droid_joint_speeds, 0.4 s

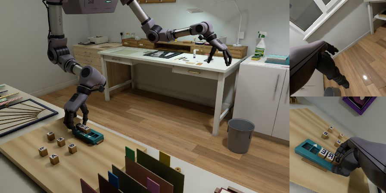R joints -17 0 95 -40 -79 101, 299 -385 67, 6 -4 -100, -2 -100 3, 36, tips 14 20 124, 23 72 125, 5 72 125, -11 40 63, -27 38 57. L joints 21 21 81 23 -66 -4, 592 425 208, 0 0 -100, -100 0 0, 96, tips 15 12 123, 26 -105 124, 5 -106 125, -16 -106 122, -40 -102 103. Torso joints 708. Base. Camera 1030 -847 530, -57 72 -38, 79 61 -3

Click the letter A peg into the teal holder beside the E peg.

[-0.09, 0.18, 0.32, 0.22, 0.03, -0.41, 0.65, 0.000, 0.006, 0.001, 0.000, 0.000, 0.000, 0.000, 0.000, 0.000, 0.001, 0.000, 0.005, 0.001, 0.000, 0.003, 0.00, 0.00, 0.00, 0.00, 0.00, 0.00, 0.00, 0.000, 0.000, 0.000, 0.000, 0.000, 0.000, 0.000, 0.000, 0.000, 0.000, 0.000, 0.000, 0.000, 0.000, 0.000, 0.000, 0.000, 0.000, 0.000]
